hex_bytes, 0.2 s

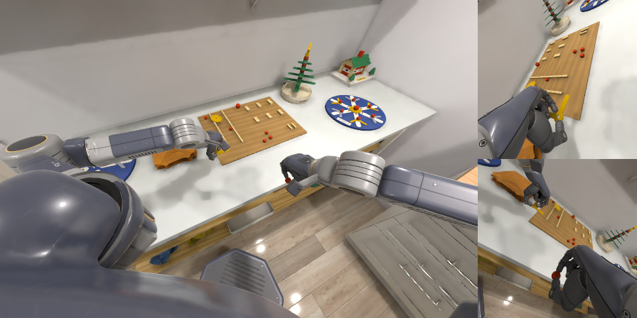R 161 451 252, 1 100 0, -34 0 94, 5, tips 18 32 107, 18 60 108, 6 46 63, -10 43 56, -22 42 51. L -90 506 408, 0 100 0, -34 0 -94, 9, tips 18 -29 107, 18 -62 108, 6 -44 67, -10 -42 60, -22 -41 55. Base. Head 20 53. Camera 584, 0 80 60, 100 0 0

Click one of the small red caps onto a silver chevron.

800800800800800800FFF800800800800800800800800800800800800800800800800800800800800800FFF80080080080080080080080080080080080080080080071F8E2801800800
